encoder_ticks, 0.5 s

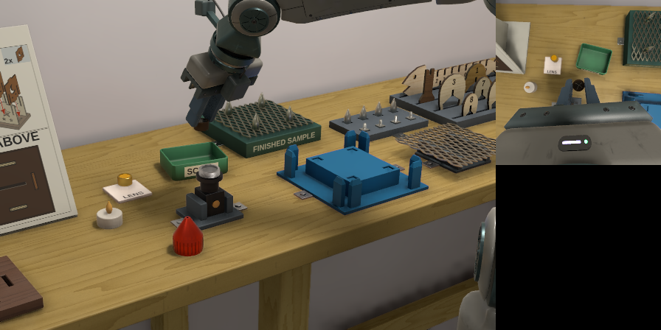R joints 47 48 86 105 -73 55 -128, 628 97 134, 49 10 -86, 19 -98 -1, 23. Torso joints 441. Camera -432 680 576, 78 -49 -40, -53 -85 1
2581,2595,3027,3248,1215,2676,586,23,441

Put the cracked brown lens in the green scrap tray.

2484,2686,2914,3086,1158,2676,551,20,441
